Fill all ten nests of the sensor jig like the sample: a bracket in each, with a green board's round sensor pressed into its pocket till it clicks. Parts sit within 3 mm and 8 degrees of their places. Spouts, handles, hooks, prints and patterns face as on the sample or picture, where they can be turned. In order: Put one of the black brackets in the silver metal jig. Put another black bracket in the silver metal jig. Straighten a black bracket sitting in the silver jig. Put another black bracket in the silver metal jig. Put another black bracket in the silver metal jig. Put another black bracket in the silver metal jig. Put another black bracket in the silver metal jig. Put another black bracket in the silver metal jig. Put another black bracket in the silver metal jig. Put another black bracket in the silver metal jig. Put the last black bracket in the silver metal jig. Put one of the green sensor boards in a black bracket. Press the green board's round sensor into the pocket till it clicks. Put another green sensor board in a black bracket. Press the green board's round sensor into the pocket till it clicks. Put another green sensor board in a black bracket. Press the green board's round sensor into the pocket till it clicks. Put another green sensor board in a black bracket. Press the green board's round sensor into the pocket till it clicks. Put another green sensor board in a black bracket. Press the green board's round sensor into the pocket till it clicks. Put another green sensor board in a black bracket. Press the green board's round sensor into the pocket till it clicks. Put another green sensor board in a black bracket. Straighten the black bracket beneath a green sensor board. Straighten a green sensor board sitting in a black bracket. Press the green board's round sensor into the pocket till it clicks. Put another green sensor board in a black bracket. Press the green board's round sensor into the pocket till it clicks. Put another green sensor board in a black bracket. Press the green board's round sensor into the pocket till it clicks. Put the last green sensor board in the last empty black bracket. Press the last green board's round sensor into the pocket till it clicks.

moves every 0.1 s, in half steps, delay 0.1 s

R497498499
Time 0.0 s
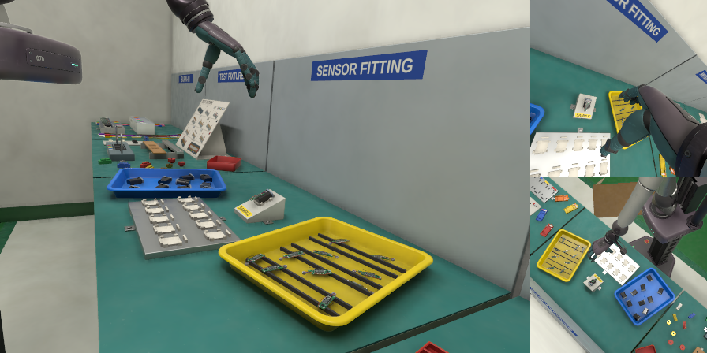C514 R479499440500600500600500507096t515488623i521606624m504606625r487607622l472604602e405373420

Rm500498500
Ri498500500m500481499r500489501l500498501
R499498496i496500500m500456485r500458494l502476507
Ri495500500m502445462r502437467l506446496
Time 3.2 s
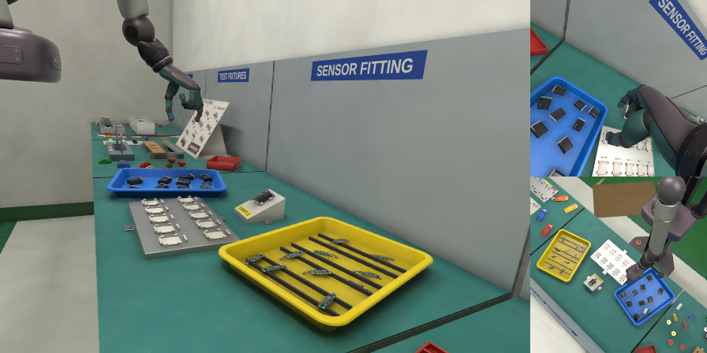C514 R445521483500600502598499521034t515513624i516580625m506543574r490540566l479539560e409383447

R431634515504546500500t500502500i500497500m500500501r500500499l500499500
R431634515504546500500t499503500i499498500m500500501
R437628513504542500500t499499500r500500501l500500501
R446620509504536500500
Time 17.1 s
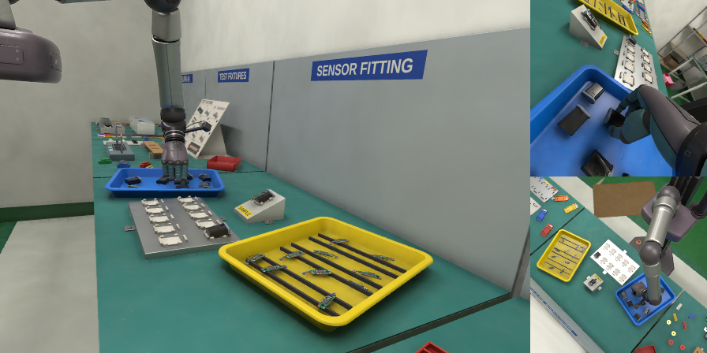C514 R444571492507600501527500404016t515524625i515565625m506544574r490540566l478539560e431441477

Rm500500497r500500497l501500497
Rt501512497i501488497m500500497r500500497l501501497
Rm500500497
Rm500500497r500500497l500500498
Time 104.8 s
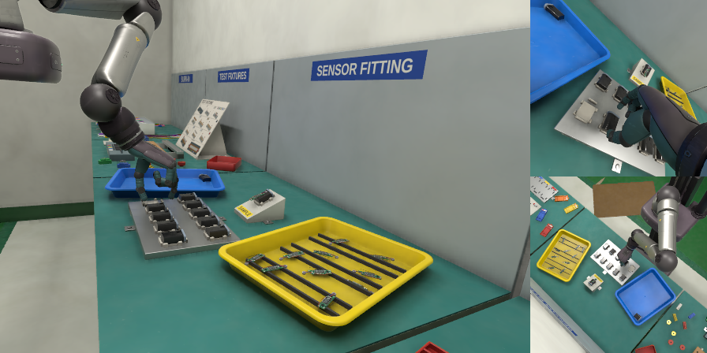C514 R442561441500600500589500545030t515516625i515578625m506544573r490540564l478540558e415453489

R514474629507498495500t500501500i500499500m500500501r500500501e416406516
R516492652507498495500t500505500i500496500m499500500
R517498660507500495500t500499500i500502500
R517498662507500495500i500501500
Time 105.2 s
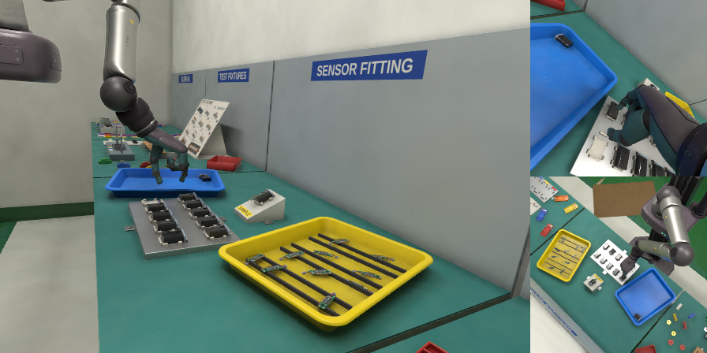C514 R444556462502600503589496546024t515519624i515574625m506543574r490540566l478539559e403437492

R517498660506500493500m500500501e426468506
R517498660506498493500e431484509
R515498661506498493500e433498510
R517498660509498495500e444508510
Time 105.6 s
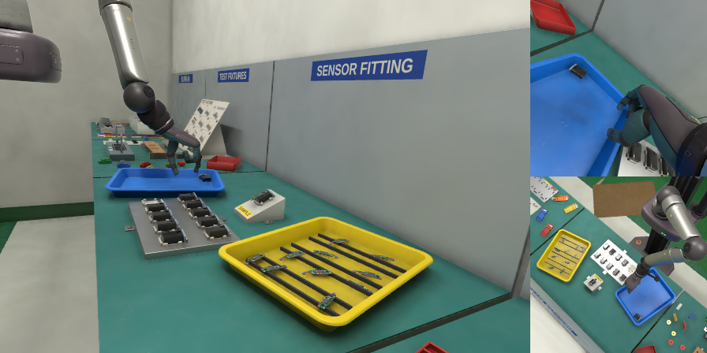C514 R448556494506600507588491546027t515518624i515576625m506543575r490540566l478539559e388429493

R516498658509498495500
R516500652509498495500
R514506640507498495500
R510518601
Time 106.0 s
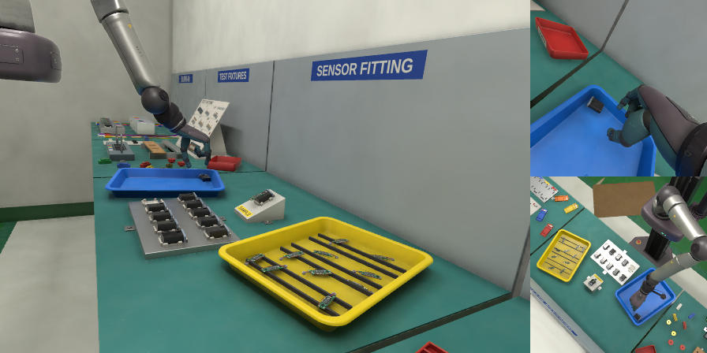C514 R451557518508599511588487546027t515518624i515576625m506543575r490540566l478539559e382431495

R505530560503500497500
R502526523
R500514506
hold
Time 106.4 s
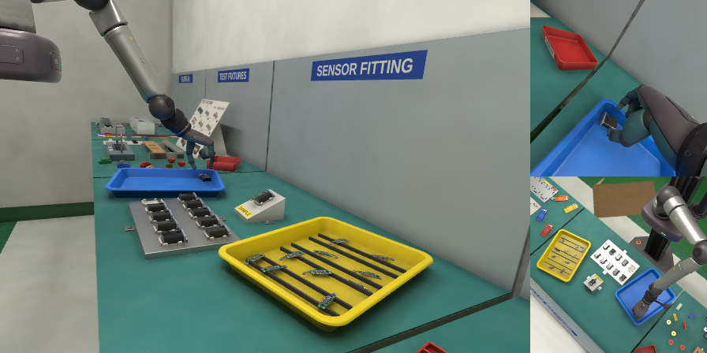C514 R452561529510599512587485546027t515518624i515576625m506543575r490540566l478539559e378440497

hold
hold
R502512499
R504526499
R504538499
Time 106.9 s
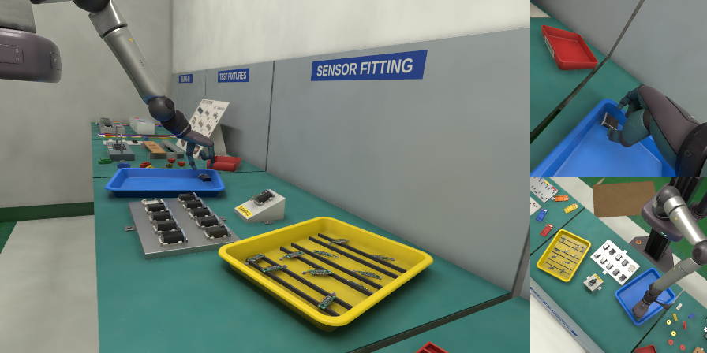C514 R452563529510599513587485546027t515518624i515576625m506543575r490540566l478539559e378442497

R501540497
R499534496
R496524495
R491514493
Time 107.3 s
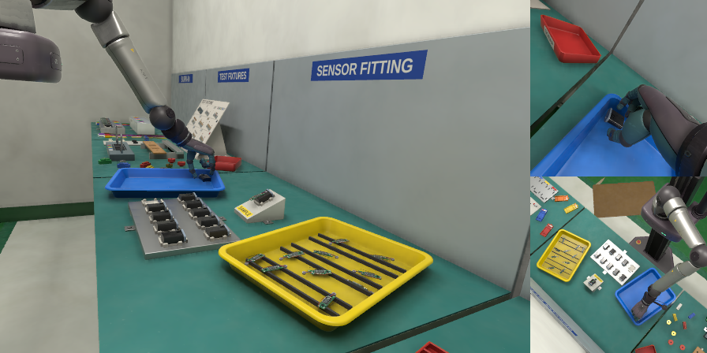C514 R452569529510599513587485546027t515518624i515576625m506543575r490540566l478539559e379447498

R488504490
R482500485
R482498485
R482494485
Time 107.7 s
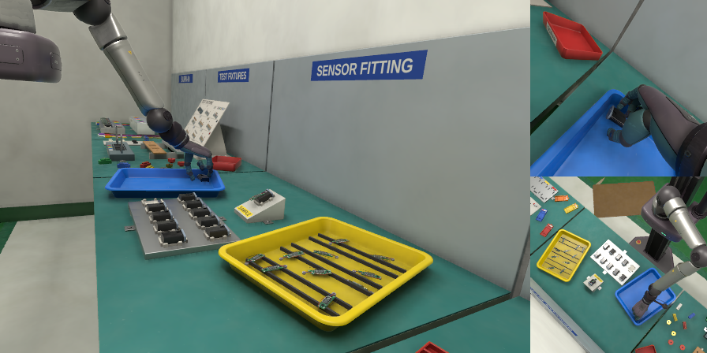C514 R450570528510599513587485546027t515518624i515576625m506543575r490540566l478539559e377449498

R485486488499500503500
R497474491495500508500
R509462495491498516500
R516462496489498521500
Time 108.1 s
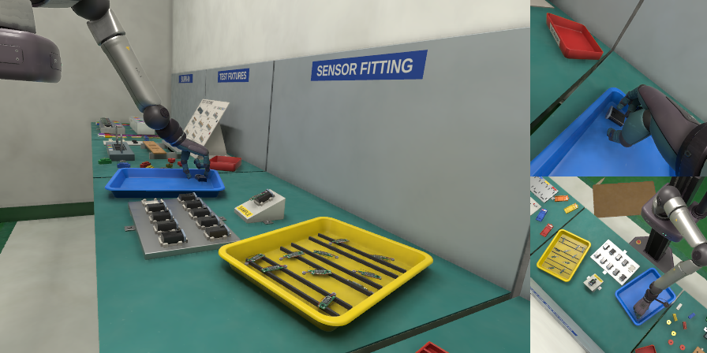C514 R448568526508599511588488547027t515518624i515576625m506543575r490540566l478539559e377445498

R518464497491498521500
R510476498492498514500
R506486498
R499494498
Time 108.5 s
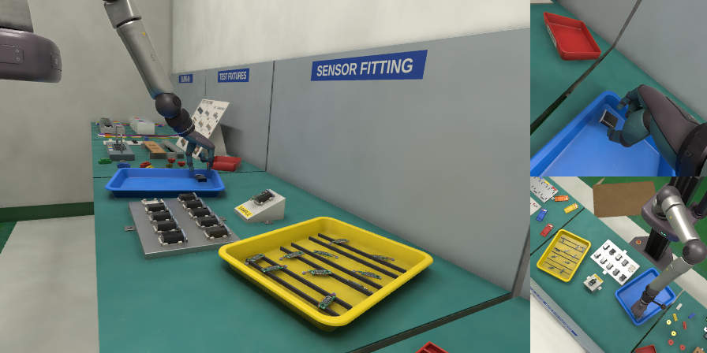C514 R451562526497600505588500548027t515518624i515576625m506543575r490540566l478539559e391433494

hold
hold
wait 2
R502510499500504500500t500501500
R503522501500508500500t500505500i500495500m500500499r500500499
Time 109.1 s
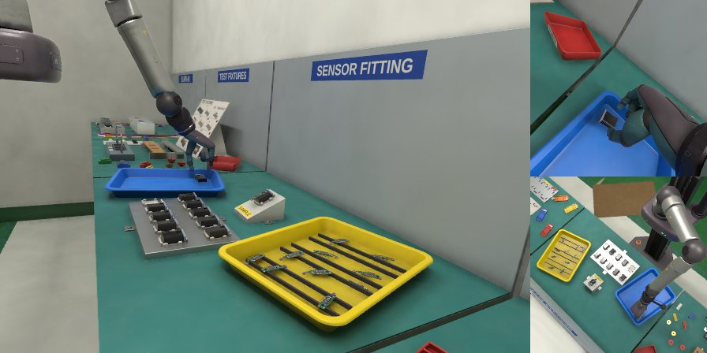C514 R451562526497600505588500548027t515518624i515576625m506543575r490540566l478539559e391433494

R503534501500510500500t500500501i500500501m501500500r500500501
R503536501t500504500i500496500m500500499r500500499
R502536499t500499500i499500500m500500501r500500501
R501530497i500499500
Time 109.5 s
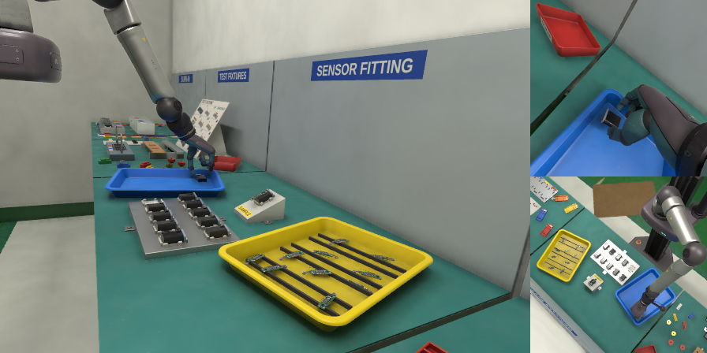C514 R451567526497600505590501544024t515520625i515574626m506543574r490540566l478539559e389438496

R499520498i500501500
hold
Rm500501500
Rt500505500i500495500
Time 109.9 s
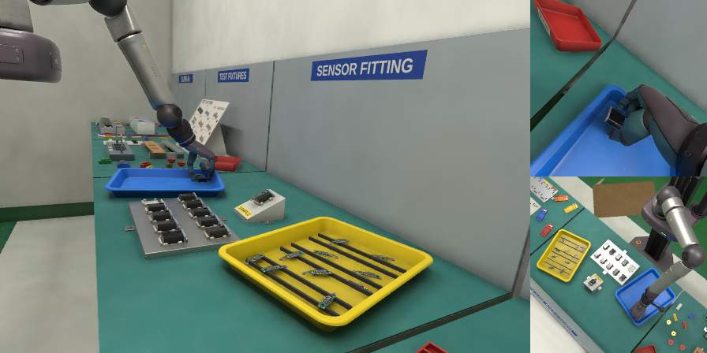C514 R452571526497600505590500544024t515520624i515574625m506543575r490540566l478539559e389442496

hold
R499500496i500495500
Rt500504500i500494500
Rt500504500i500494500
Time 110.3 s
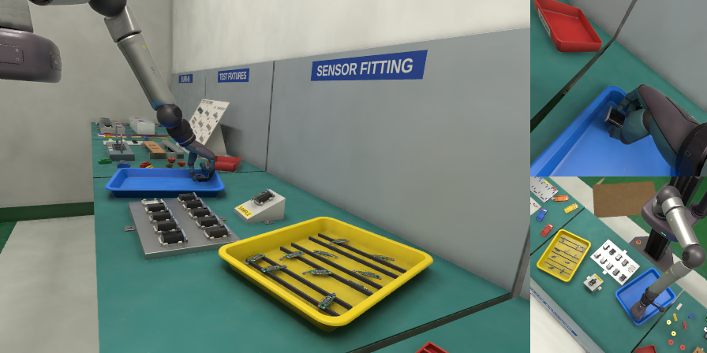C514 R452571527497600506590500544018t515524624i515571626m506544574r490540566l478539559e389442496

Ri500493500
Rt500501500i501496499
Rt500505499i501492498m500500499r500500499
Rt501510498i502489497m500500497r500500497l501500498
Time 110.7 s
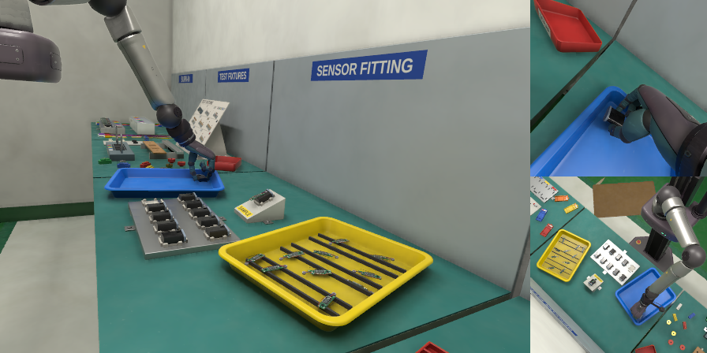C514 R452571526497600506590500544015t515526625i515568626m506544575r490540566l478539559e389442496

Rt501512497i502488497
Rm500500497r500500497l501500497
Rt501512497i501487497m500500497r500500497
Rm500500497r500500497l500500498
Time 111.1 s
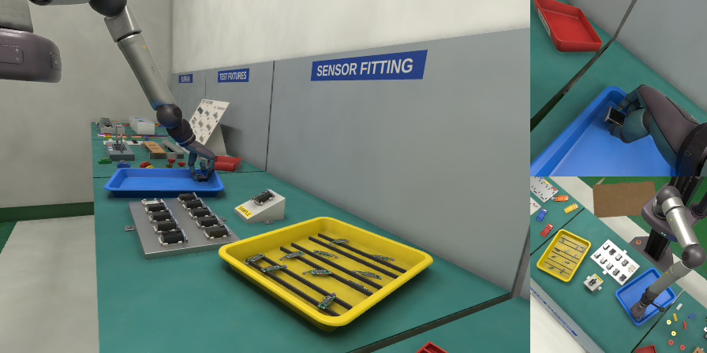C514 R452571526497600506590500544014t515527624i516567626m506544572r490540563l479540557e389442496

Rm500500497r500500497l500500498
hold
Ri502488497m500500497r500500497l500501498
hold
R499490496m500500497r500501498l500501498
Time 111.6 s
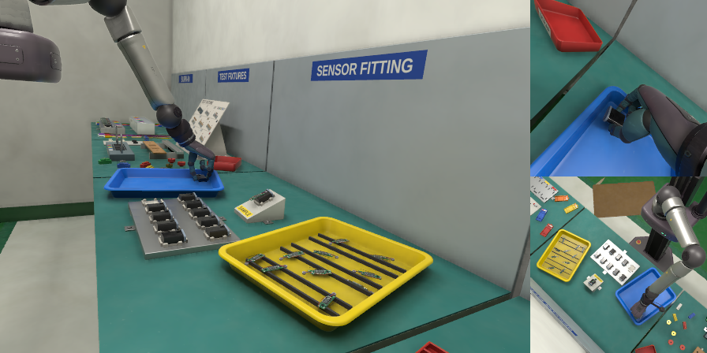C514 R451571526497600506590500544014t516527624i515567626m506544567r490540559l479540554e389442496

R499472496
R497442486500506500500m500501497r500501499l500501498
R493412469500518500500
R485410435498538501500r499501499
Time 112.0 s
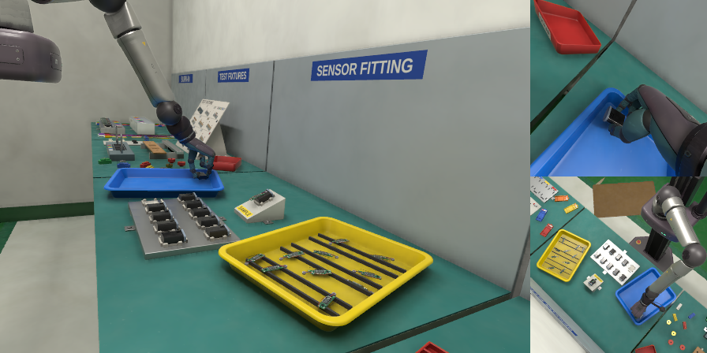C514 R451568526497600505590500543014t516527624i515567626m506544564r491541557l478541552e389439496

R476436400497558503500
R470466373495574504500
R467488361494582502500r500502499
R468496356494584502500
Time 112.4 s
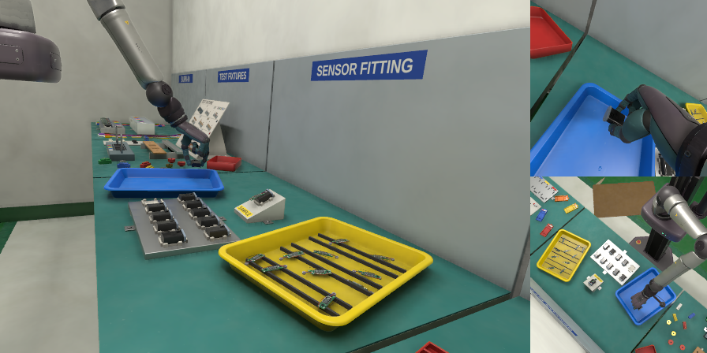C514 R448556512497600505599502516014t516527624i515567626m506545563r490541557l478542551e375430494

R468498356494584500500e403550498
R470498355494586500500e424546496
R470498355494586500500e441544496
R467500354496586500500e459540498
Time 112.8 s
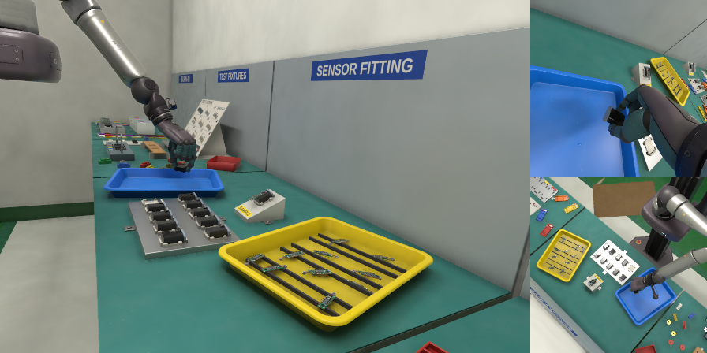C514 R442555488498600503595503468014t516527624i515567626m506545563r490543556l478542551e359436494

R467500354496584500500e484532502
R468510362496580500500
R472526372496574500500
R478542400496558501500
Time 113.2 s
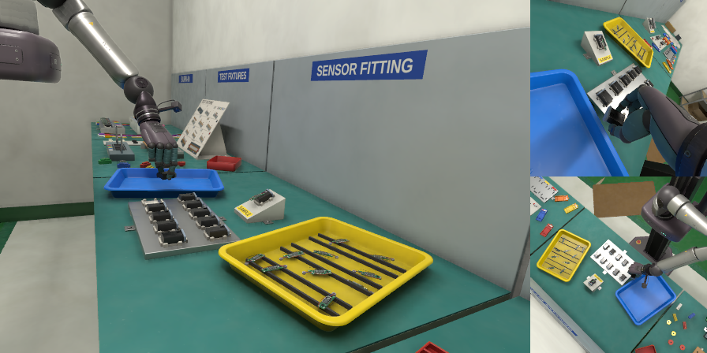C514 R437555464500600502568502426014t516527624i515567626m506545563r490543556l478542551e355441494

R485552437498536501500
R494546472498518501500
R497530491
hold
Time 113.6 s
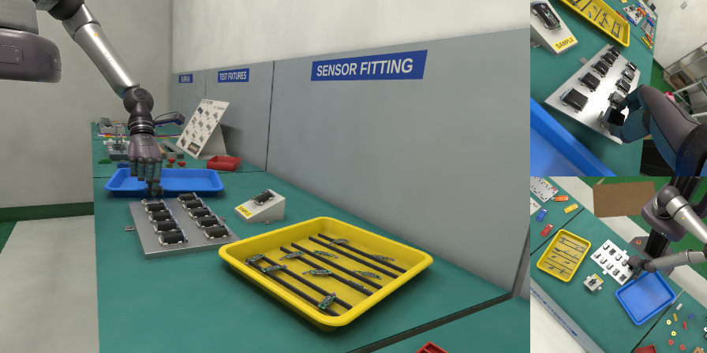C514 R434563451500600500546500411014t516527624i515567626m506545563r490543556l478542551e360449497

R499502498
hold
hold
R497502499500504500500
R497506499500506500500
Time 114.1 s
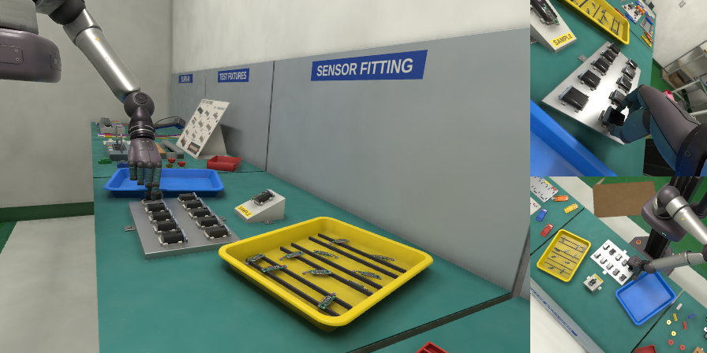C514 R434565451500600500545500411014t516527624i515567626m506545563r490543556l478542551e361451497

R497510499500506500500
R499512498
R499512496
R499512498t501509498i501491498
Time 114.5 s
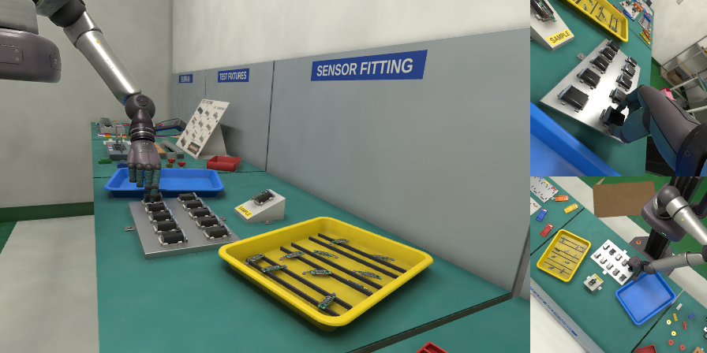C514 R434566451500600500542500409014t516527624i515567626m506545563r490543556l478542551e361452497

Rt500503499i500497499
R499504498t500499500i500501500
Rt500497500i500503500
Rt500495500i500505500
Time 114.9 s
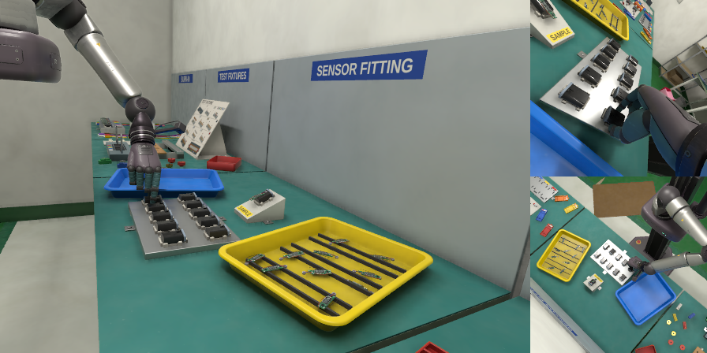C514 R434568451500600500542500409017t515525624i515569626m506545563r490543556l478542551e361454497

Rt500493500i500507500m500499505r500498504l500499504
Rt500496500i500504500m500498507r500499504l500499503
Rm500499508r500498507l501498506
R499496498m500500506r500500504l500500503
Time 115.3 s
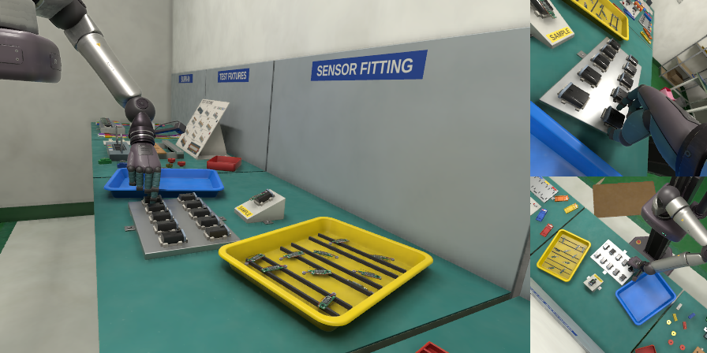C514 R434568451500600500542500409025t515519624i515574626m506543568r490542559l478541554e361454497

R499480498m500500504r500500503l500500503
R501456497t500507500i500493500m500500503r500499504l500499503
R512422491502498499500t500512500i501487500r500499503l501499503
R528400483502496499500t500512500i501487500
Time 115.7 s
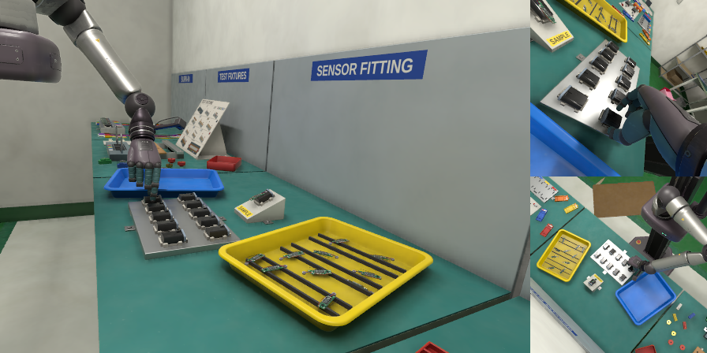C514 R434564451500600500542500409019t515523625i515571626m507543574r490540565l478539558e361451497

R568404464502490499500t499504500i500493500
R606426446504482499500t500503500i500497500
R638458430504478499500t500502499i500496499
R651482423503474497500t500507498i501492497m500500498r500500498l500500498
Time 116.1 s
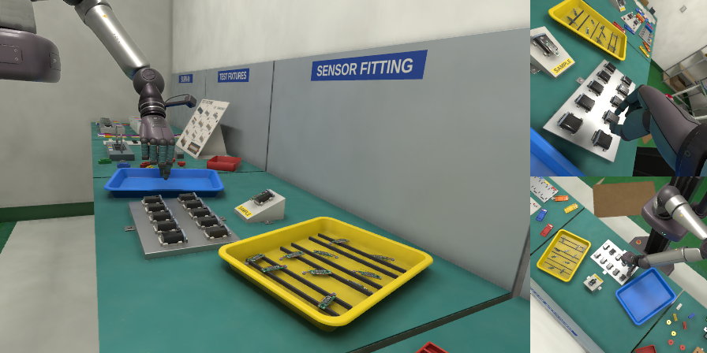C514 R446549445500600501548501413006t515531625i516561626m507543574r490540566l479539560e369438496

R656494421503474497500t500502500i500500499m499500500r500500501l501500500
R654500421505472496500i500503501m500500501r500500501l500500501
R656498421505474496500r500500501l500500501
R656500421504474494500
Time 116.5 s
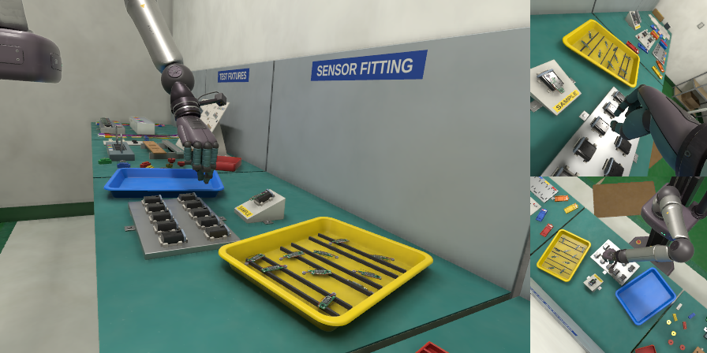C514 R472548433500600504561503421003t515534624i516559625m506544574r490540566l479539560e405429489

R656498421504474494500
R655500423504472494500
R657498423504472494500
R657498423504474494500
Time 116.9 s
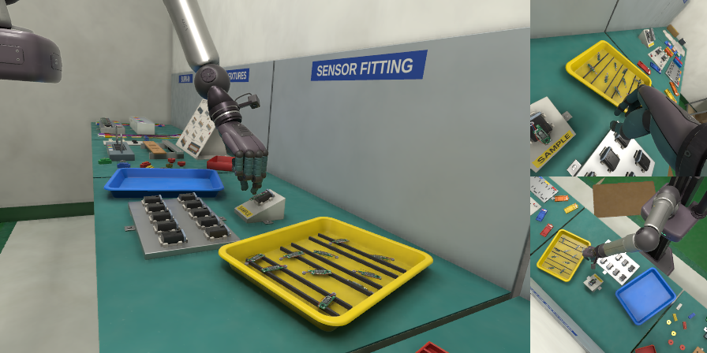C514 R499548419502600506573503432004t515533624i516560626m507543575r490540566l479539560e434423468

R655500423504474494500
R649510425505474496500
R628536436505478496500
R601564450503484497500
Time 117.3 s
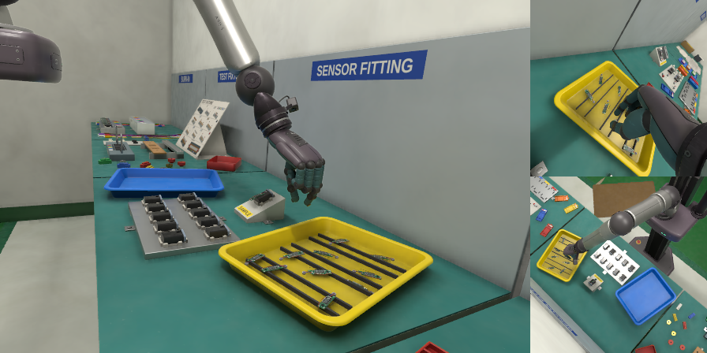C514 R525549407503600508583502444004t515533624i516560626m507543575r490540566l479539560e452424442

R560578471503490497500
R528574490
R506548500
hold
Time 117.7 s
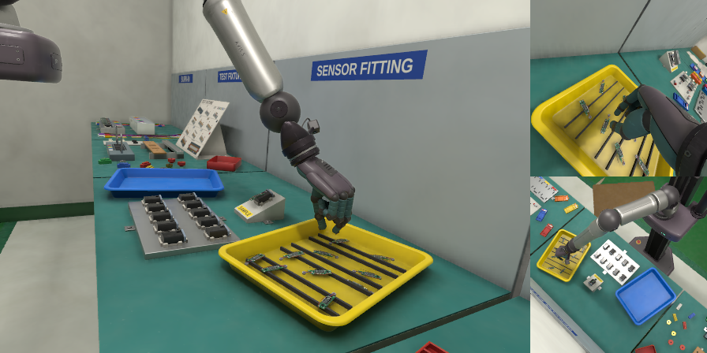C514 R536560401504599510586502449004t515533624i516560626m507543575r490540566l479539560e460436427

R496506501
hold
hold
hold
hold
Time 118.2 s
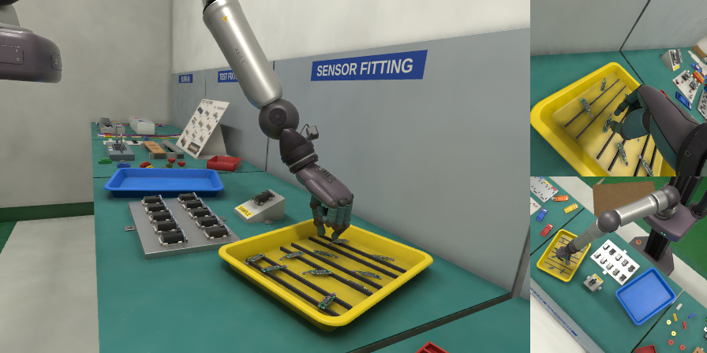C514 R536562401504599510586502449004t515533624i516560626m507543575r490540566l479539560e461439427

R497498503
hold
hold
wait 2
R496510500499500496500
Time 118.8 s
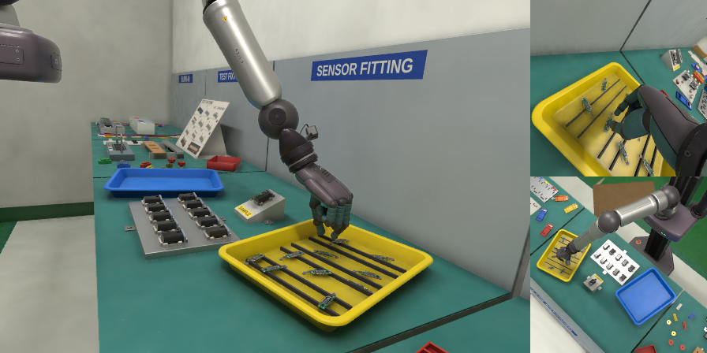C514 R536562402504599510586502449004t515533624i516560626m507543575r490540566l479539560e460439428

R494524500497500492500
R492538501495500491500
R494542500495500491500
R494538502
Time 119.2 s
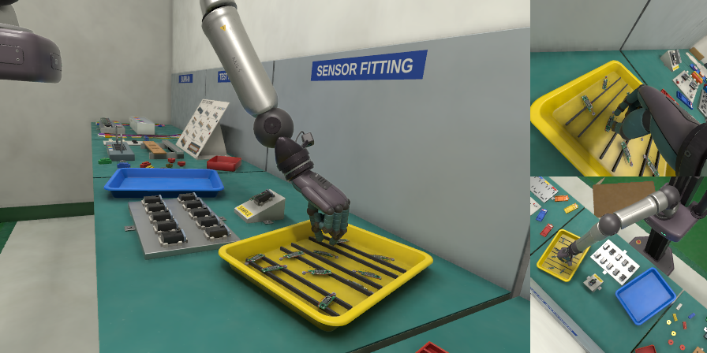C514 R535567402508599508586497449004t515533624i516560626m507543575r490540566l479539560e461444431

R496530500499500496500
R497518499
hold
Ri499502500
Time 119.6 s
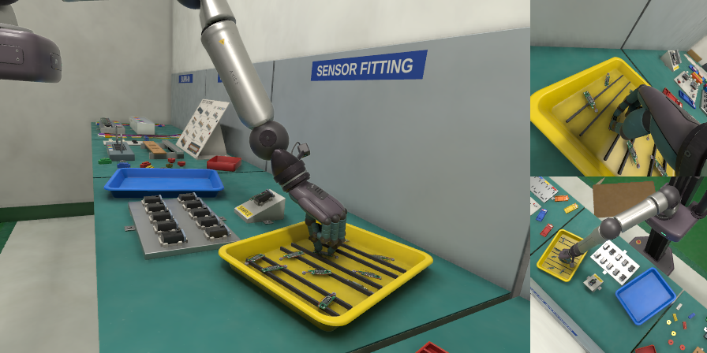C514 R535571402510599507586495449003t515533624i516559625m507543575r490540566l479539560e461448432

hold
hold
Ri499503501
R496504500
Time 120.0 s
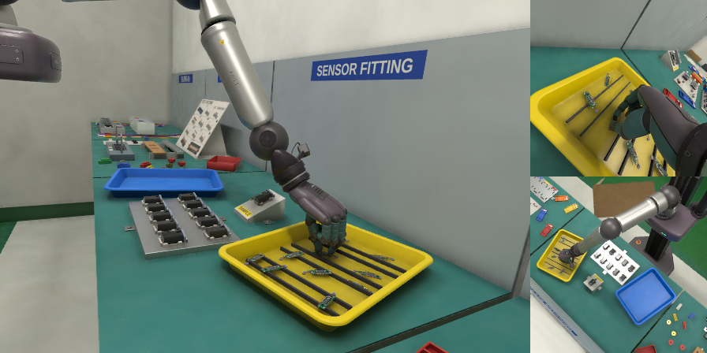C514 R536571402510599507586495449003t515533624i516559625m507544575r490540566l479539560e461448432

hold
Rt500505500i500497501
R496504500
Rt500505500i501495500
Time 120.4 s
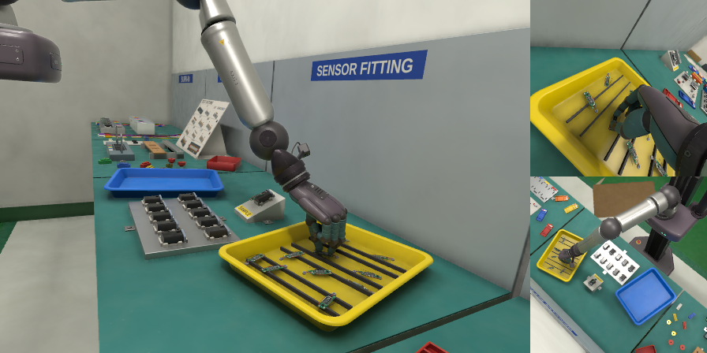C514 R536570402510599507586495449000t515535625i516558626m507544575r490540566l479539560e461448432

Rt500505500i501493499
Rt500503499i501495499
Rt501507497i501492497m500500498r500500498l500500499
Rt501510495i502489495m500500497r500500497l501500497
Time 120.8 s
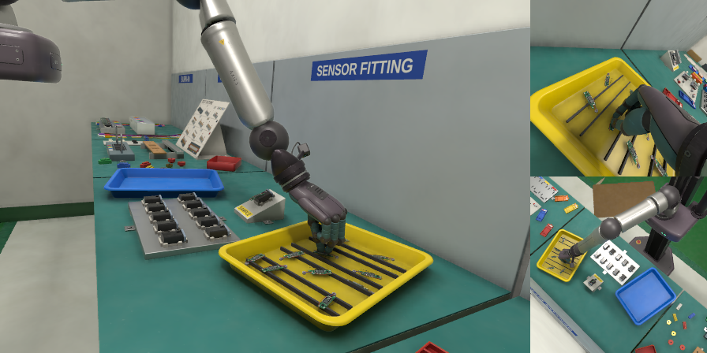C514 R535571402510599507586495449000t515539625i517553626m507544575r490540566l479539560e461448432

Rt501511496m500500497r500500497
Rm500500497r500500497l501501497
Rm500500497r500500497
R496498500m500500497r500500497l500500498
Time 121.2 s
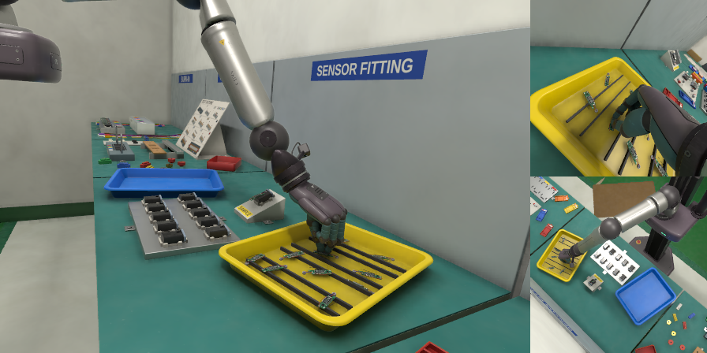C514 R536571402510599507586495449000t515538624i517552625m507544571r490540562l479540556e461448432

R496492500m500500497r500500497l500500498
R496482500
R497472499m500500497r500501497l500501498
R498470501t501508498i501493498m500500497l500501498
